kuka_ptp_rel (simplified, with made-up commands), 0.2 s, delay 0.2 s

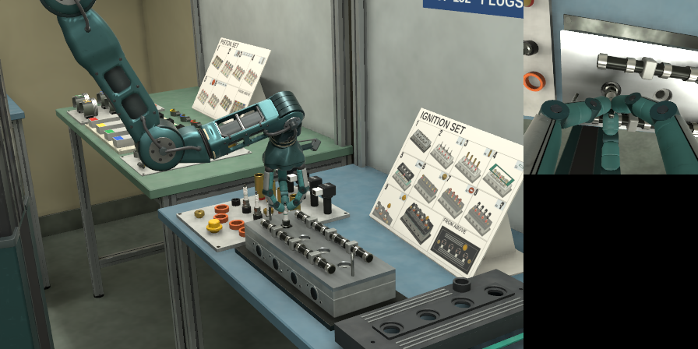R joints -5 17 88 39 -96 107, 480 103 117, 0 -1 -100, -9 -100 1, 5, tips 0 -9 149, 8 5 150, -12 7 151. Torso joints 845. Base. Camera 180 -1392 715, 16 93 -33, 98 -18 -6

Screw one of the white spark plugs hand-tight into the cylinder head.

PTP_REL {A1 -3.96, A2 -2.55, A3 3.64, A4 -15.32, A5 8.29, A6 25.46}
GRIP(0.0)
